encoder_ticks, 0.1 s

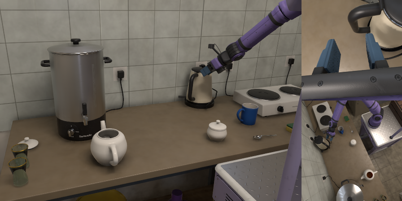R joints 33 39 40 109 -110 -9 71, 920 -14 239, 58 47 -66, 57 -82 -7, 46. Camera -310 763 611, 87 -33 -36, -35 -94 2
2424,2493,2506,3283,801,1942,2860,46

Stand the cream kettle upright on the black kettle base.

done
